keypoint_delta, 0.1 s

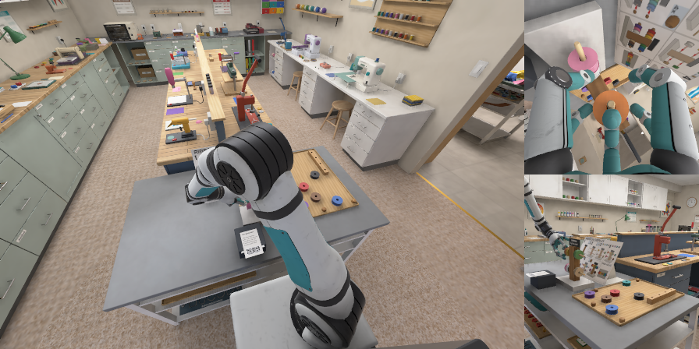R -81 650 539, 56 62 55, 49 -78 39, 60, tips 0 -53 147, 50 -17 147, 23 33 147, 13 -17 94, -38 -13 147. Base. Camera 843, 0 71 70, 100 0 0

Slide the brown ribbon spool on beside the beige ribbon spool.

R493491492503496503498503499t500500500i500500500m499500500r500500500l500500501 B500500500
